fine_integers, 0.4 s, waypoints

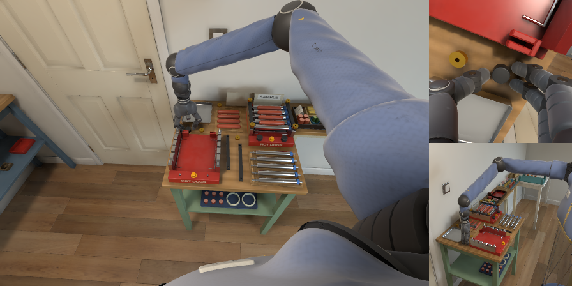R 854 -131 25, 0 0 -100, 8 100 0, 33, tips 0 -28 177, 15 27 178, -15 27 178. Base. Head -19 51. Camera 131 -30 783, 59 -20 -78, -33 -94 0
85379,-13131,2476,-1331,-31359,58,3305,0,-2843,17654,1517,2701,17798,-1517,2722,17844,0,0,0,-3333,8866

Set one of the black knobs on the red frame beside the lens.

85303,-13151,2201,-1198,-31394,57,3234,0,-2855,17652,1517,2732,17792,-1517,2734,17838,-1,-4,-6,-3329,8864
